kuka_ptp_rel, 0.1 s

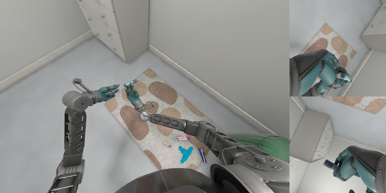R joints 14 21 -61 100 -80 -43 -63, 527 -2 611, 73 6 68, 60 42 -68, 14, tips 15 33 124, 24 61 125, 6 62 125, -10 44 56. L joints 13 22 -16 122 46 -87 136, 504 80 645, 33 -91 -24, -18 -31 93, 44, tips 15 -18 125, 24 -76 125, 6 -76 125, -10 -40 66. Torso joints 21. Base. Head -15 69. Camera 214 -14 1159, 35 -9 -93, -26 -97 0

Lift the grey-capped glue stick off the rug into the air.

R: GRIP(0.0)
L: PTP_REL {A1 0.17, A2 -0.46, A3 -0.67, A4 -0.36, A5 -0.65, A6 0.28, A7 0.16}
L: GRIP(35.9)
L: SET_thumb({thumb_x -0.1, thumb_y -6.1, thumb_z 0.0})
L: SET_index({index_x -0.1, index_y 5.4, index_z -0.1})
L: SET_middle({middle_x -0.3, middle_y 5.2, middle_z 0.2})
